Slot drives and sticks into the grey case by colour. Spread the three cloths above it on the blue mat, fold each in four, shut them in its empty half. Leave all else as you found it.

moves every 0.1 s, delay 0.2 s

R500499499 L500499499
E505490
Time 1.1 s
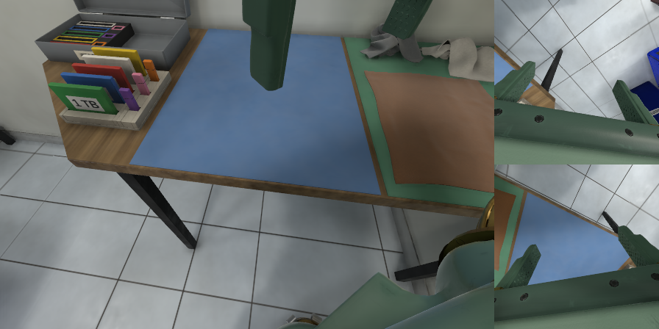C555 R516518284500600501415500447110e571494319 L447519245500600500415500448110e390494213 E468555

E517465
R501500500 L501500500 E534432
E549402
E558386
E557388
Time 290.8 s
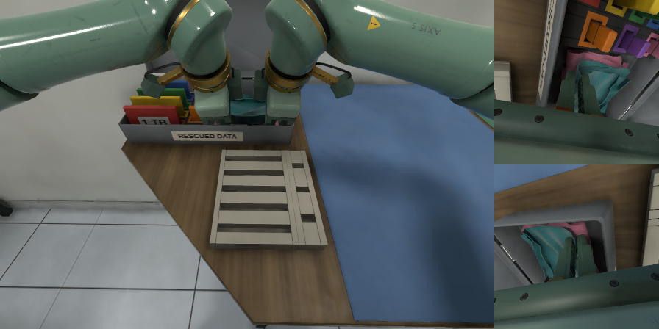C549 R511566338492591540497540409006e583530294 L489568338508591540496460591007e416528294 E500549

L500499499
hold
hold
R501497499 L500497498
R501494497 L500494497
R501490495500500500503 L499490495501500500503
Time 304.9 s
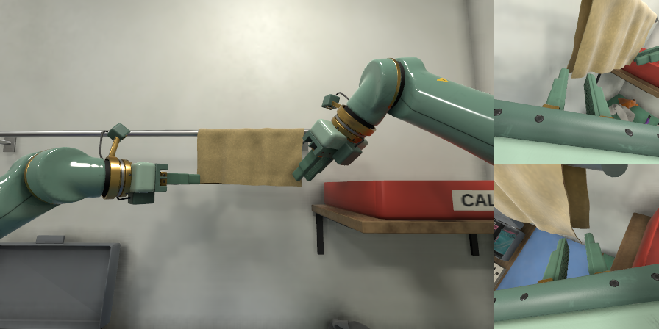C494 R527497361455560566583500556024e578513280 L472499364570500571571500430024e397544283 E500494

R496505505 L508499506
R498503503 L505498503
hold
hold
R500499499
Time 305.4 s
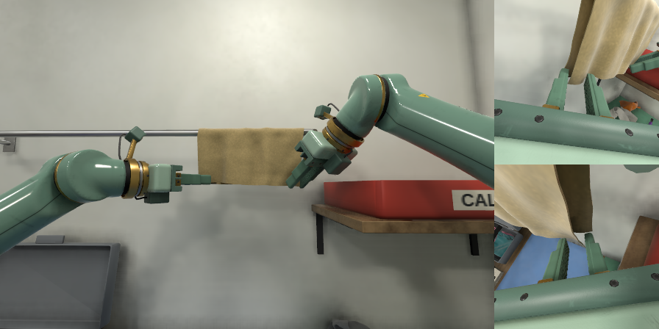C494 R525500365455560566583500556024e576515281 L476499368570500571571500430024e401543285 E500494

hold
R500499499500500499507 L500499499500500500505
R499499499 L501499499
R498499498500500500508 L502499498501500500506
R497499497 L502499497
R496499497500500500506 L502499496500500500503
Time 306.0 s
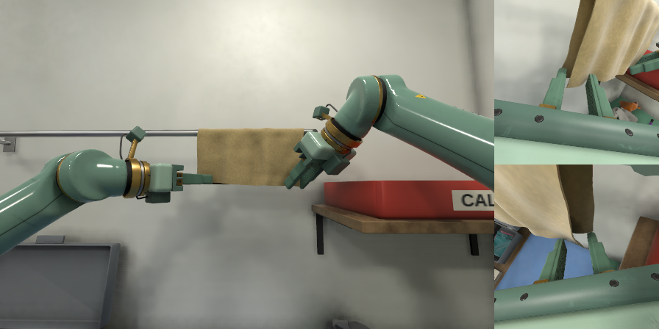C494 R525500365455560566583500556038e576514281 L477499368570500571571500430035e401543285 E500494

R496499497
R496500497 L501499497
hold
R499500500 L501500499
hold
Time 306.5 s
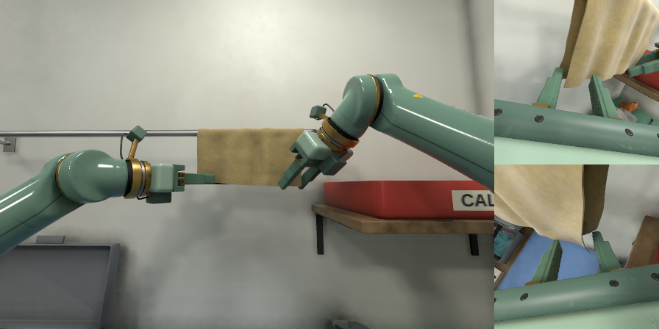C494 R523500364455561566583500556044e576515281 L477499367570500571571500430038e401543285 E500494

hold
hold
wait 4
R499499498500500500490 L501498498500500500490
R498499498500500500490 L501499497500500500478
R498499497501500500490 L501499497
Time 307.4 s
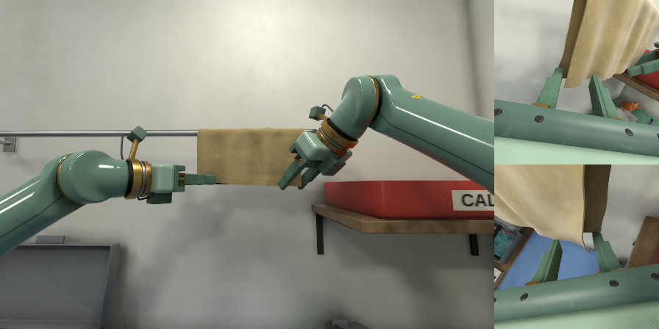C494 R522500364455561566583500556042e576515281 L478499367570500571571500430033e401543285 E500494

R498499497501500500484
L501499499
hold
hold
R500499499500500500482 L500499499500500500492
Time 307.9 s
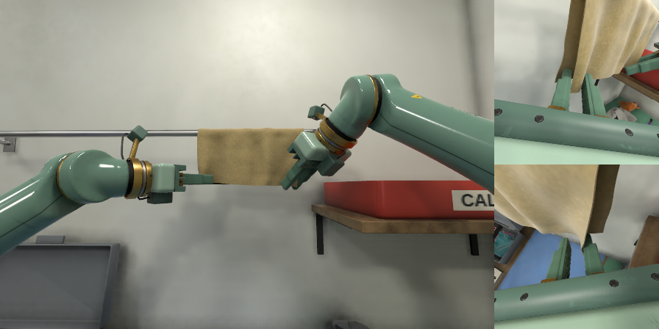C494 R522500364455560566583500556018e576515281 L478499366570500571571500430016e401543285 E500494

L500499499500500500492
L500499499500500500495
hold
hold
hold
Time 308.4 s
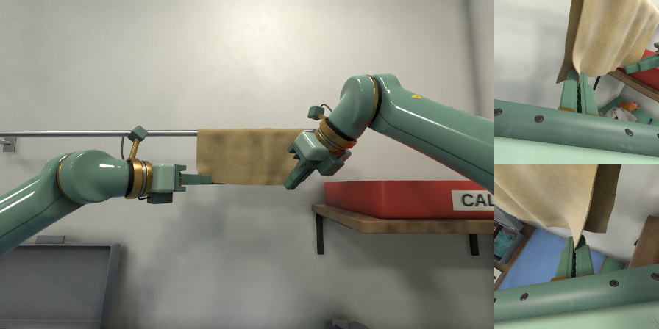C494 R522500364455560566583500556002e576515281 L478499366570500571571500430002e401543285 E500494

hold
hold
hold
hold
hold
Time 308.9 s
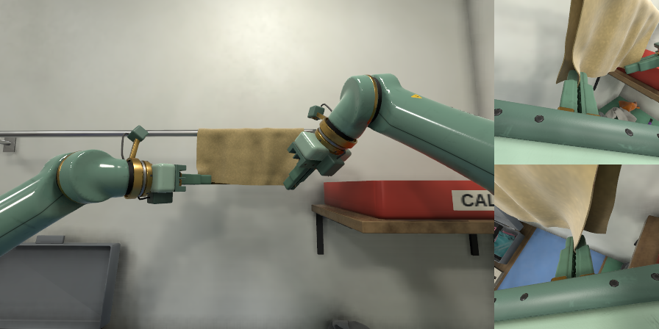C494 R522500364455560566583500556002e576515281 L478499366570500571571500430002e401543285 E500494

hold
hold
R500495495500500501500 L499495493498500500500
R501490489501500501500 L499491486495500500500
R501485483502499501500 L498487479493501500500
